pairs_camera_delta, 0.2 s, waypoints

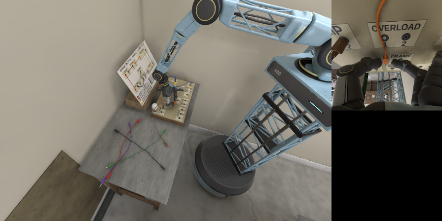R 66 -64 1162, 38 66 65, 39 -75 53, 22, tips 0 -24 158, 30 125 157, 0 22 160, -30 125 157. Base. Camera 1732, 6 -61 -79

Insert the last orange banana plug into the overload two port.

position x=+0 y=+5 z=+6 rotation rx=+0.4 ry=-0.2 rz=+0.1 grip=-1 thumb thumb_x=+0 thumb_y=+0 thumb_z=+0 index index_x=+0 index_y=+0 index_z=+0 middle middle_x=+0 middle_y=+0 middle_z=+0 ring ring_x=+0 ring_y=+0 ring_z=+0 | base forward=+0 left=+0 turn_left=+0.0
